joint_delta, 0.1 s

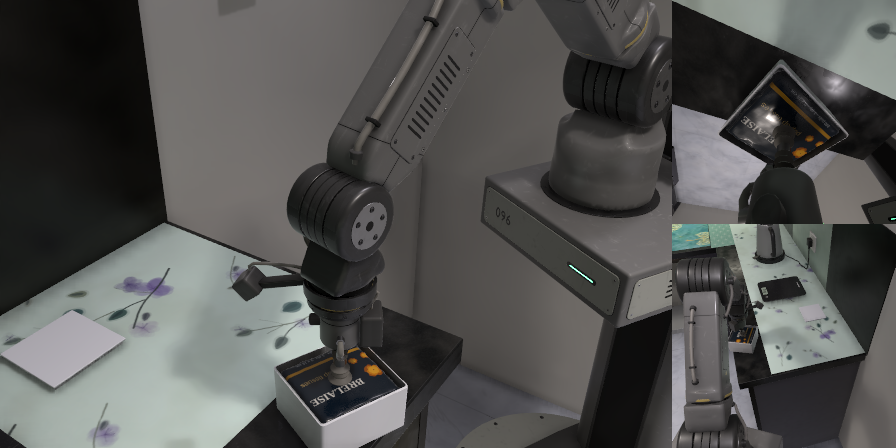R joints -18 41 0 95 0 43 43, 546 161 51, 0 0 -100, -42 -91 0, 40. Torso joints 505. Base. Camera 793 670 569, -37 -78 -51, -90 43 0

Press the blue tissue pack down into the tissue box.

R500492500500500507500500 B500500500
